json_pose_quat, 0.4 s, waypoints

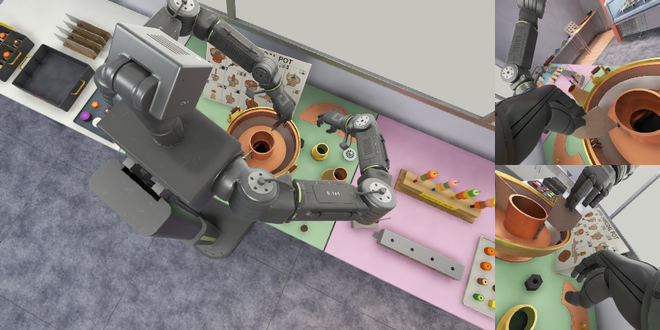R 498 -223 192, 1 9 -100, 11 99 9, 25, tips 13 21 105, 20 58 106, 5 58 105, -8 34 56, -18 33 50. L 401 -85 248, -2 -8 -100, 12 99 -9, 0, tips 12 -35 104, 21 -42 106, 5 -44 105, -9 -36 47, -18 -35 43. Base. Camera -17 -271 1228, 20 17 -96, 63 -77 0
{"right": {"position": [0.498, -0.223, 0.192], "rotation": [0.002, 0.055, 0.997, 0.045], "gripper": 0.025, "thumb": [0.013, 0.021, 0.105], "index": [0.020, 0.058, 0.106], "middle": [0.005, 0.058, 0.105], "ring": [-0.008, 0.034, 0.056], "little": [-0.018, 0.033, 0.050]}, "left": {"position": [0.401, -0.085, 0.248], "rotation": [0.009, -0.058, -0.997, 0.043], "gripper": 0.000, "thumb": [0.012, -0.035, 0.104], "index": [0.021, -0.042, 0.106], "middle": [0.005, -0.044, 0.105], "ring": [-0.009, -0.036, 0.047], "little": [-0.018, -0.035, 0.043]}, "base": [0.000, 0.000, 0.000]}

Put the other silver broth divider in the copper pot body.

{"right": {"ring": [-0.008, 0.034, 0.055], "little": [-0.017, 0.033, 0.050]}, "left": {"position": [0.400, -0.083, 0.222], "rotation": [0.019, -0.041, -0.996, 0.073], "thumb": [0.019, -0.072, 0.078], "index": [0.013, -0.020, 0.093], "middle": [0.003, -0.025, 0.092]}}
